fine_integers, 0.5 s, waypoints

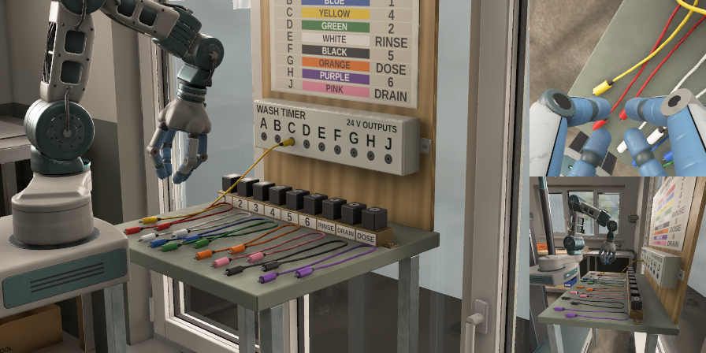R 403 118 112, -21 16 -96, -16 -98 -13, 26, tips 0 -23 157, 23 0 157, 0 23 158, -23 0 157. Base. Camera -643 -1367 523, 64 73 -23, 75 -66 -2
40315,11814,11170,-29664,2230,3347,2648,0,-2282,15745,2298,0,15718,0,2266,15751,-2312,0,15697,0,0,0

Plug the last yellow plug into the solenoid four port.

36174,15122,6854,-27323,13818,9296,2715,0,-2293,15768,2311,0,15714,0,2197,15742,-2231,0,15692,-31,0,2
